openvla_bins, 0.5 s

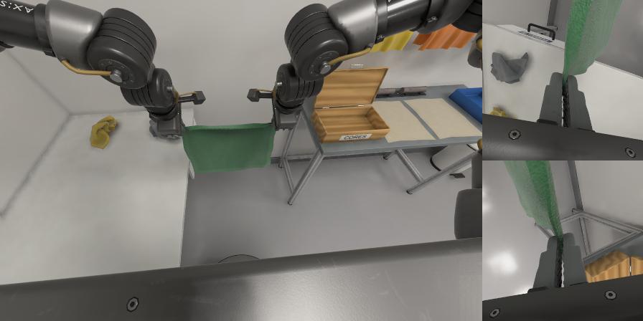R 109 -122 561, -4 19 98, -7 -98 19, 5. L -186 -103 547, -3 19 98, 8 98 -19, 4. Base. Head -5 55. Camera 1531, 0 -57 -82

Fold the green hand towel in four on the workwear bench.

128 128 128 128 128 128 10 128 128 128 128 128 128 0 128 128 128 128 128
